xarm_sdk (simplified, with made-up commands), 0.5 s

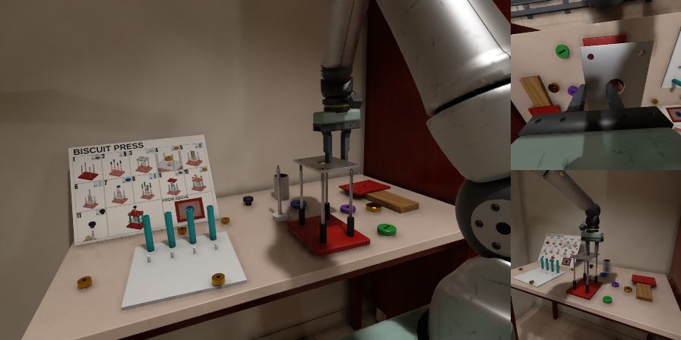R 534 -132 216, 0 -1 -100, 2 100 -1, 37. Base. Camera -114 316 387, 92 -31 -24, -34 -94 -6
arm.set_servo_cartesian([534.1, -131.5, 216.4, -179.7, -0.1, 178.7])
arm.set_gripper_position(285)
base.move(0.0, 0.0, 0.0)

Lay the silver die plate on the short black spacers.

arm.set_servo_cartesian([533.4, -131.7, 204.7, -180.2, -0.1, 179.2])
arm.set_gripper_position(208)
base.move(0.0, -0.1, 0.0)
